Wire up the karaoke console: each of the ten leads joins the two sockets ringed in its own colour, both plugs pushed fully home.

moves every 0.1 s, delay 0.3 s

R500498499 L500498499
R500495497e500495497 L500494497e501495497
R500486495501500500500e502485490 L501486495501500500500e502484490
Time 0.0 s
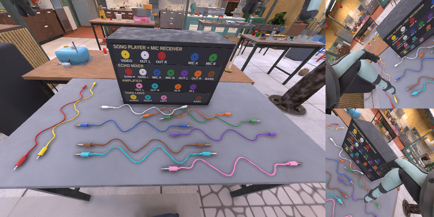C545 R545503304500600500485500599081t513490603i518589604m503590605e607502267 L444508303500600500515500401081t513510603i518411604m503410605e395504245 E491529

R501477494e502476487 L501477494e503474487
R501473494e501472488 L500473495e504471489
R500473497e499472490 L500473498e505472492
R500478502e499475493 L500479501e504475494
R500484504e500478495 L499484503e502478495
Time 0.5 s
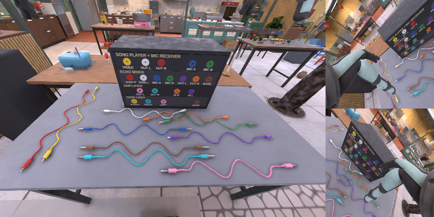C543 R544503306500600501485499599081t513490603i518589604m503590605e607502266 L444508305500600501515501401081t513510603i518411604m503410605e395504244 E491529

R499489504e502481496 L500490504e501481496
R499496502e501491499 L500497503499500500500
R500500500500500500500e500499501
hold
L500497499501500500500
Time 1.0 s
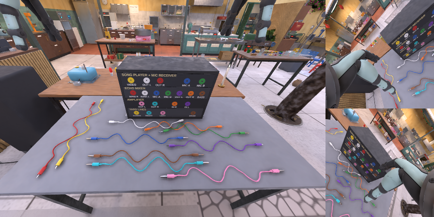C539 R542508316500600500485500599081t513490603i518589604m503590605e606503270 L442514315500600500515500401081t513510603i518411604m503410605e395505248 E491529

hold
R500497497500500500500 E502501
E515509
E532519
E539524
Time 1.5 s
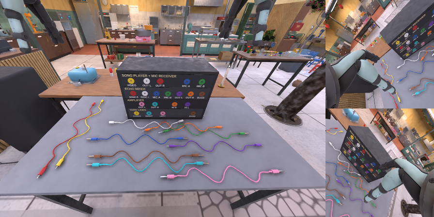C539 R543509316500600500485500599081t513490603i518589604m503590605e606503270 L442514315500600500515500401081t513510603i518411604m503410605e395504248 E491529

E530518
hold
hold
hold
hold
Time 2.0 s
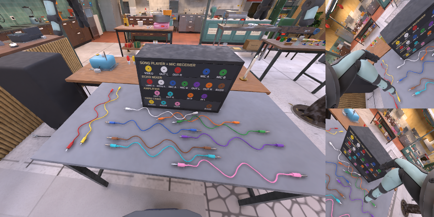C545 R555507310500600500499500600081t513490603i518589604m503590605e611501256 L455512323500600500501500400081t513510603i518411604m503410605e399502264 E499535

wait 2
B500499499
B502492495
B504478488
B507463481
B508452475
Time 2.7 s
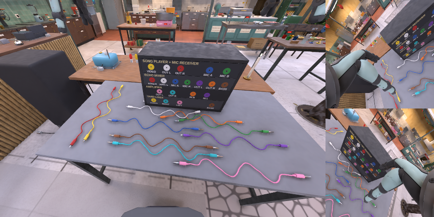C545 R556506310500600500501500600081t513490603i518589604m503590605e612501255 L457512324500600500500500400081t513510603i518411604m503410605e400502265 E500535

B509447472
B509448473
B508455476
B506466481
R489496496 B503480489
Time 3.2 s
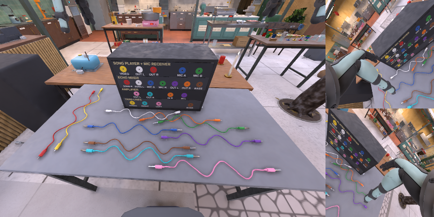C545 R557507310500600500501500600081t513490603i518589604m503590605e608501254 L458512324499600500499500400081t513510603i518411604m503410605e396501263 E500535

hold
hold
hold
hold
hold
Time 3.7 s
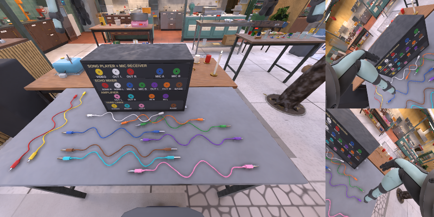C545 R555507309500600500500500600081t513490603i518589604m503590605e610500255 L456512324500600500500500400081t513510603i518411604m503410605e398502265 E500535

hold
hold
hold
hold
hold
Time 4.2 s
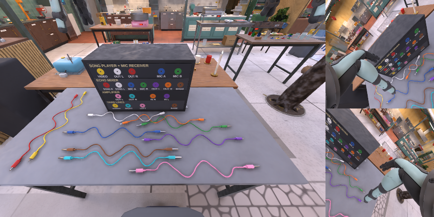C545 R556507310500600500501500600081t513490603i518589604m503590605e611501254 L457512324500600500500500400081t513510603i518411604m503410605e399502265 E500535

hold
Ri499500500m500490501
Ri497500500m500463490
Ri496500500m501450470
Ri496500500m502461461
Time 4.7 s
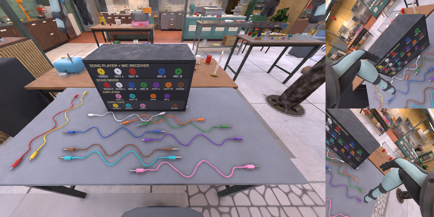C545 R556506310500600500501500600081t513490603i518589604m503589605e612501254 L457512324500600500500500400081t513510603i518411604m503410605e400502265 E500535

Rm502481469
Rm501495485
Rm500498494
Rm500500496
Rm500500497
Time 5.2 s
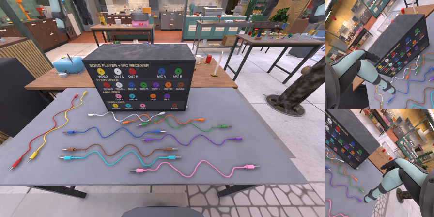C545 R556506310500600500501500600061t513490603i513588604m505537568e612501254 L457512324500600500500500400081t513510603i518411604m503410605e400502265 E500535

Li499500500m500510501
Li497500500m500537490
Li496500500m501550470
Li496500500m502539461
Lm502519469
Lm501505485
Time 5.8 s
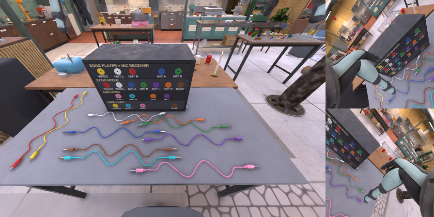C545 R556506310500600500501500600060t513489603i513588604m505537563e611501254 L457512324500600500500500400081t513510603i517411604m503423605e400502265 E500535

Lm500502494
Lm500500496
R502505499500500499500t500505501i500495501 L497505499500500501500t500495501i500505501m500500497
R505517501500500497500t500509500i500490496 L492519499500500504500t500491500i500510496
R509530504501500495500t500511496i500488492 L487533498501500506500t500489496i500512492
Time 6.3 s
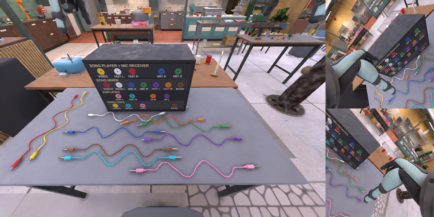C545 R556506310500600500501500600060t513489603i513588604m505537563e611501254 L457512324500600500500500400060t513511603i513412604m505463565e400502265 E500535

R512540506501500493500t500513489i500490489 L483542499501500507500t500487489i500510489
R513545506501499492500t500512487i500491488 L481547499501500508500t500488487i500509488
R513546506501499492500t500511490i500490493 L480549499501500509500t500489490i500510493
R514546505501500492500t501511495i501490497 L480549498501500509500t501489495i501510497
R514546505501500493500t501510498i501493499 L480549498500501509500t501490498i501507499
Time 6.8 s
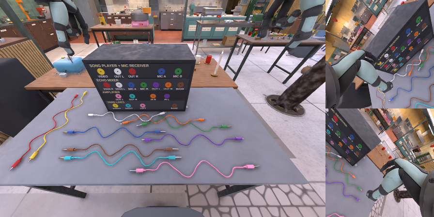C545 R560519312508600501501499600040t513502601i513573598m505537563e616506254 L451526324492600501500501400040t513498601i513427598m505463563e394507264 E500535

R514546506501499493500t501505499i501495500 L480549498500501509500t501495499i501505500
R514546506501499492500i500496500 L481549499501500508500i500504500
R514546506501500492500i500497500 L481549499501500508500i500503500
R513547506501500492500 L480549499501500509500
R513547506501500492500t500503500 L481549499501500509500t500497500
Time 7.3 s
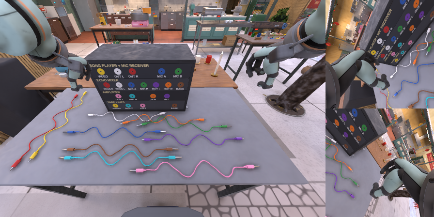C545 R568546316522598503499497600019t514517591i514561592m505537563e623516254 L440554324475597503498503400019t514483591i514439592m505463563e385518261 E500535

R514547506501500492500t500503499i501495498m500500499 L481549499501500509500t500497499i501505498m500500499
R514546506501499493500t500501500i500499500m500500499 L481549499501500509500t500499500i500501500m500500499
R514546506501499493500t500502499i501497499 L481549499501500509500t500498499i501503499
R514546506501500492500t500501501i500502501m500500501e498516514 L482545498501500508500t500499501i500498501m500500501e498518509
R513546506501500492500m500500501e497517516 L485537498501500506500m500500501e500515508
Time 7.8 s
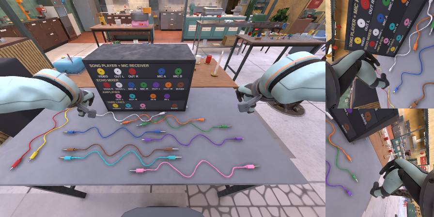C545 R576573319537593504498496600015t514519590i514557591m505537562e625524257 L428582324459591505498504400015t514481590i514443591m505463562e381528262 E500535

R512542505501500493500e496518516 L490525499501500504500
R511535504501499494500 L495511499
R507523503501499496500 L499501499500500501500
R503509500
hold
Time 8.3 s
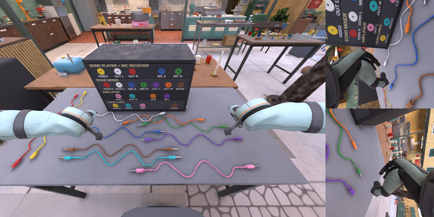C545 R584598323550587505497496600013t514521591i515557592m505537563e625534263 L419604324448585506497505400013t514479591i515443592m505464563e381538265 E500535

hold
hold
hold
L500498499
R501497499 L500497499
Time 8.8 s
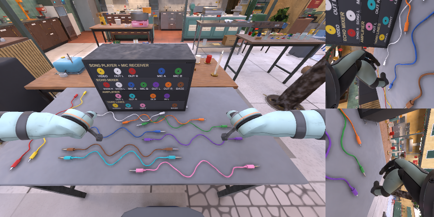C545 R586605324553585506496495600013t514521591i515557592m505537563e625537265 L419605324447585506497505400013t514479591i515443592m505464563e381538266 E500535

hold
R500497499
hold
hold
hold
B495506500
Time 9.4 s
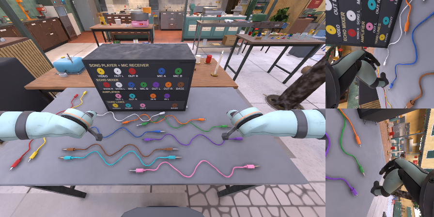C545 R586604324553585506496495600013t514521591i515557592m505537563e625537265 L419604324447585506497505400013t514479591i515443592m505464563e380538265 E500535

L501498498 B485517501
B477526502
L493498494 B476528502
B482522501
R501501501 B492510500
hold
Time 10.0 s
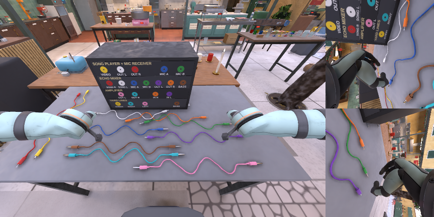C545 R585605323552585506496495600013t514521591i515557592m505537563e623536263 L418604322447584506497505400013t514479591i515443592m505464563e378537263 E500535

hold
hold
hold
hold
hold
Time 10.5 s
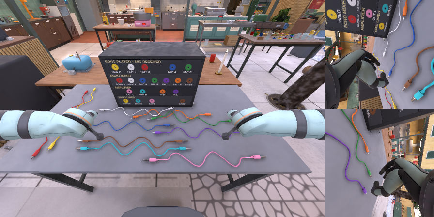C545 R587605324552585506496495600013t514521591i515557592m505537563e624537264 L419604324447584506497505400013t514479591i515443592m505464563e381538266 E500535

hold
hold
hold
hold
Re499500502 Le498509499
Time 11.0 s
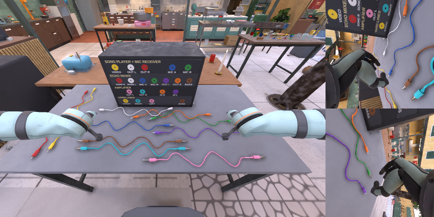C545 R586604324553585507496495600013t514521591i515557592m505537563e625537266 L419604324447585506497505400013t514479591i515443592m505464563e381538266 E500535

Le495518497
Le495521497
Le496523497
Le495522496
Le496524496
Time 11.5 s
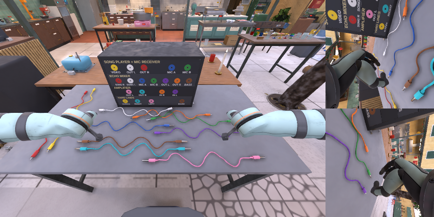C545 R586604324553585506496495600013t514521591i515557592m505537563e625537265 L419604324447585506497505400013t514479591i515443592m505464563e379541265 E500535

Le498527497
hold
hold
hold
L495499498500495500500
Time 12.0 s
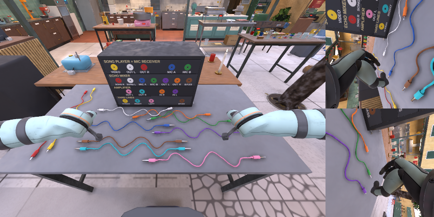C545 R586604324553585506496495600013t514521591i515557592m505537563e625537265 L419604324447585506497505400013t514479591i515443592m505464563e377554262 E500535

L489499497500489500500
L485499497500485500500
L483500497500482500500
L483500496500481500500
L483499496500481501500
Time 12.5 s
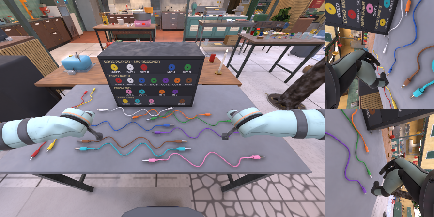C545 R586604324553585506496495600013t514521591i515557592m505537563e625537265 L417605323447585502505505400013t514479591i515443592m505464563e377555262 E500535

L482499496500481501500
L482500496500481500500
L482500496500481500500
L482499496501482500500
L481500496500482501500
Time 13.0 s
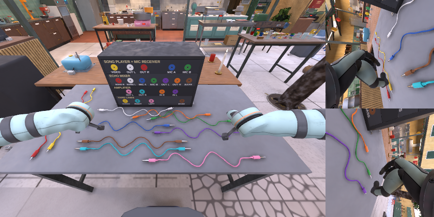C545 R586604324553585506496495600013t514521591i515557592m505537563e625537265 L407605321449585483540505408013t514479591i515443592m505464563e378554264 E500535

L481499496500481501500
L482500496500481500500
L482500496500482500500
L482499496500482500500
L481499495500481500500e503489504
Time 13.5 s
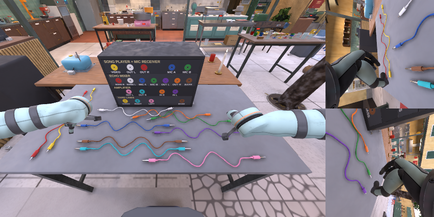C545 R586604324553585506496495600013t514521591i515557592m505537563e625537265 L397606319459585466570505428013t514479591i515443592m505464563e379551266 E500535

L481499495500481500500e505485506
L481499496500482501500e505488506
L481499496500482501500e505491506
L481500495500481500500e505492506
L480501495501481500500e504495505
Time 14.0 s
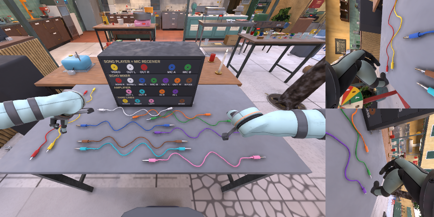C545 R586604324553585506496495600013t514521591i515557592m505537563e625537265 L387607316474585454590505458013t514479591i515443592m505464563e380546267 E500535

L478506495501483500500
L473519493500487500500
L470532491500492501500
L473532492
L480525494
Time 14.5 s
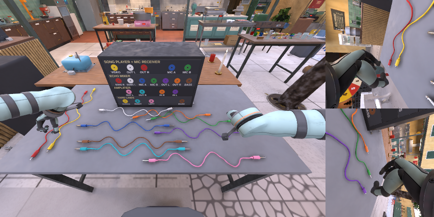C545 R586604324553585506496495600013t514521591i515557592m505537563e625537265 L376609314491585448600505492013t514479591i515443592m505464563e382543269 E500535

L490514496
hold
hold
L501498500500500500500
hold
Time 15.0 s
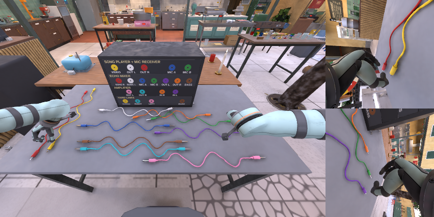C545 R586604324553585506496495600013t514521591i515557592m505537563e625537265 L364623311495584447600506499013t514479591i515443592m505464563e381551268 E500535

L500498499
L500499499t500502500i500498500
L501507499500501500500
L501515499500503500500
L500516499
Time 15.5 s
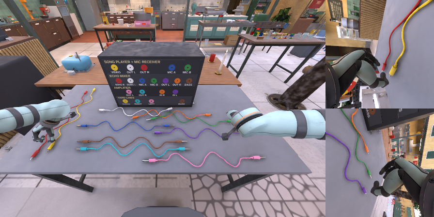C545 R586604324553585506496495600013t514521591i515557592m505537563e625537265 L364623311495584447600506499014t514479591i515442592m505464563e381552268 E500535

L500515499501501500500
L500508499501501500500
hold
hold
L501498499
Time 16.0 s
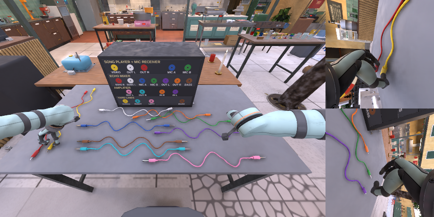C545 R586604324553585506496495600013t514521591i515557592m505537563e625537265 L364631312493585447600506496016t514481591i515441592m505464563e382556270 E500535

hold
L500500499
L500502499
L500503499
L501504499
L501504499
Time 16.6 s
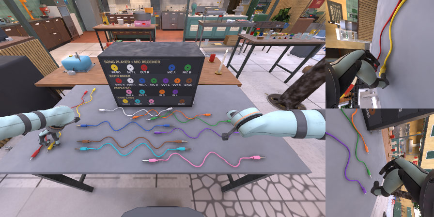C545 R586604324553585506496495600013t514521591i515557592m505537563e625537265 L364632312493585447600506496016t514481591i515441592m505464563e382556270 E500535

L501504499i499500500
L500498499
hold
hold
hold
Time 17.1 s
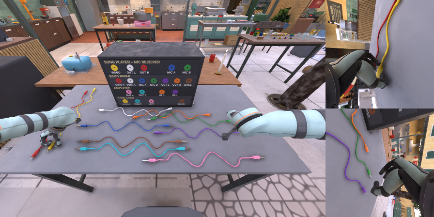C545 R586604324552585506496495600013t514521591i515557592m505537563e624537265 L364634312493585447600506496015t513480590i514440592m505464563e382558270 E500535

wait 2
L501499499
Lt501497500i501503500
Lt501495500i501505500
L501498499i501505500
Li500505500
Li500505500
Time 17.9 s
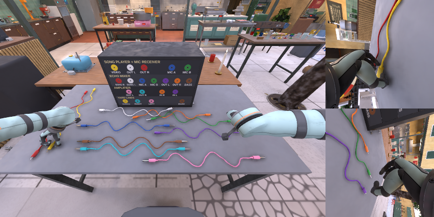C545 R586604324553585506496495600013t514521591i515557592m505537563e625537265 L364634312493585447600506496014t514480590i514442592m505464563e382557270 E500535

Lt500499500i500505500
Lt500498500i501505500
Lt500497500i501505500
Lt500497500i500501500
Lt500499499i500502498m500500499
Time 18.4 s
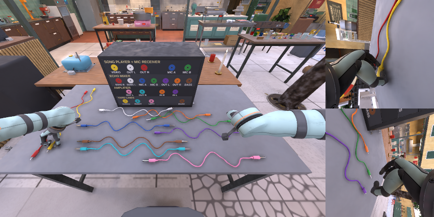C545 R586604324553585506496495600013t514521591i515557592m505537563e625537265 L364634312493585447600506496006t515475590i515449592m505464563e382557270 E500535

Lt501496498i501505497m500500497
Lt501494496i502508495
Lt501494497m500500497
Lt501492497i501508496m500500497
hold
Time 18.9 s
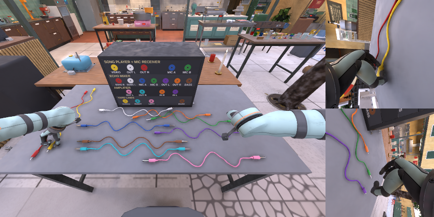C545 R586604324553585506496495600013t514521591i515557592m505537563e625537265 L364634312493585447600506496004t515474590i515451591m505463561e382557270 E500535

Lt500494498i500507498m500500497
Lt500496499i501504499
L500496498i501504498m500500497
L500485493t501493497i502507496
L499473486t501491496i502509495
